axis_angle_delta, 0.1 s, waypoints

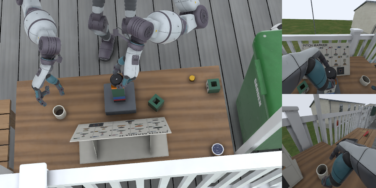R 721 -160 107, 43 41 -81, 68 -73 0, 48, tips 22 11 154, 21 105 154, 9 54 93. L 651 151 268, 20 -49 -85, -92 -39 1, 30, tips 22 -23 153, 22 -91 155, 9 -56 79. Camera 1290 356 1804, -35 -6 -93, -14 99 -1

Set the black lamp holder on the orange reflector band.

right position: -0.1 0.0 0.0; gripper: 4.8; thumb: 0.0 0.0 -0.1; index: 0.0 0.0 0.0; middle: 0.0 0.0 0.0
left position: 0.0 0.0 -0.6; rotation: 0.99 0.13 0.08 0.3; gripper: 1.4; thumb: 0.2 -2.4 -0.5; index: 0.4 2.5 -0.6; middle: 0.0 0.1 0.0
